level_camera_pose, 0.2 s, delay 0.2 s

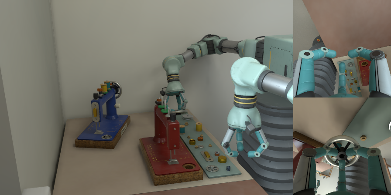R 131 514 1457, 9 89 -44, 98 -1 18, 22, tips 0 -20 132, 17 9 132, -16 9 132. L 259 432 845, 0 100 0, -91 0 -40, 33, tips 0 24 133, 21 -12 132, -21 -12 132. Base. Camera 600, -1 29 96, 100 3 0
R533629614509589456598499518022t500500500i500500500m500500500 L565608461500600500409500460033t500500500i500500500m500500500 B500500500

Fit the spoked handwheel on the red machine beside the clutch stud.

R518617603515548414599500517007t500518487i475487478m525486478
